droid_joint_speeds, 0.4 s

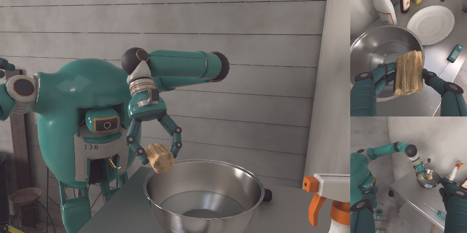R joints 56 71 24 99 -47 94 -121, 394 -271 1269, 14 93 -34, 99 -11 11, 126, tips 0 -75 146, 12 74 147, -12 74 147. L joints 115 43 -71 96 -111 87 -19, 582 8 1080, 58 -3 -81, -13 -99 -6, 46, tips 0 31 145, 12 -32 146, -12 -32 146. Torso joints 444. Camera 1161 -257 1352, -85 45 -28, 47 88 0

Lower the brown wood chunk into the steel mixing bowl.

[0.00, 0.00, 0.00, 0.00, 0.00, 0.00, 0.00, 0.00, 0.000, 0.000, 0.000, 0.000, 0.000, 0.000, 0.000, 0.000, 0.000, -0.18, 0.20, -0.01, -0.30, -0.03, -0.29, -0.49, 0.75, 0.000, 0.000, 0.000, 0.000, 0.000, 0.000, 0.000, 0.000, 0.000, 0.000]
